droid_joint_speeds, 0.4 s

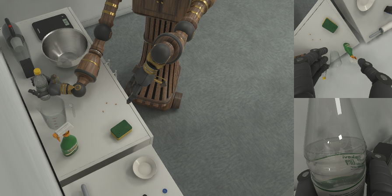R joints 45 4 31 89 76 15, 714 -512 83, 20 -98 1, -98 -20 0, 38, tips 0 -34 145, 23 22 144, 0 22 144, -23 22 144. L joints 82 -10 39 18 -99 -163, 795 35 353, 28 -38 -88, 96 7 28, 72, tips 0 46 145, 23 -44 147, 0 -44 147, -23 -44 147. Torso joints 715. Camera 1575 248 1473, -57 -11 -82, -26 96 6

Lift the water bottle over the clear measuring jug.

[0.00, 0.00, 0.00, 0.00, 0.00, 0.00, 0.88, 0.000, 0.000, 0.000, 0.000, -0.047, -0.021, 0.000, -0.047, -0.021, 0.000, -0.047, -0.021, 0.00, 0.00, 0.00, 0.00, 0.00, 0.00, 0.42, 0.000, 0.000, 0.000, 0.000, 0.000, 0.000, 0.000, 0.000, 0.000, 0.000, 0.000, 0.000, 0.000]
